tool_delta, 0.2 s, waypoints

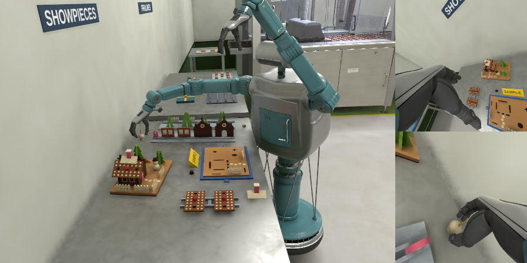R -362 674 1600, -1 100 0, -89 -1 -45, 44, tips 15 17 124, 24 76 125, 6 76 125. L 123 187 1286, -5 100 -4, 75 6 66, 96, tips 15 12 123, 21 -106 124, 4 -106 125. Base. Camera 711, -2 39 92, 100 6 0

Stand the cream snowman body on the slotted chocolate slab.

R500500509500500500499t500500500i500500500m500500500 L500501500500500500500 B500500500
